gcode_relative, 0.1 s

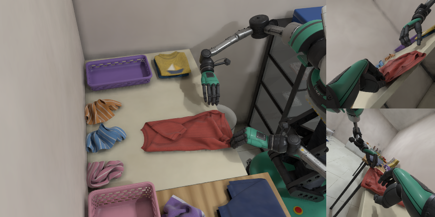R 495 -188 810, 6 54 -84, 9 84 54, 35, tips 15 22 125, 21 72 126, 4 72 126, -13 72 122, -28 74 110. L 478 35 790, 61 -33 -72, -63 34 -70, 0, tips 15 -39 125, 20 -51 126, 4 -48 126, -13 -47 122, -27 -49 109. Base. Camera 921 792 1772, -14 -71 -69, -98 19 0

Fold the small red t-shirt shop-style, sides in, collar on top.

T1 G91 G1 X-3.2 Y-4.9 Z7.1 A0.5 B-0.1 C-2.4 S37.8
T1 M100 (thumb) -0.1 -1.1 0.0
T1 M100 (index) 0.0 1.5 0.0
T1 M100 (middle) 0.0 1.5 0.0
T1 M100 (ring) 0.0 2.0 0.0
T1 M100 (little) 0.0 2.1 0.0
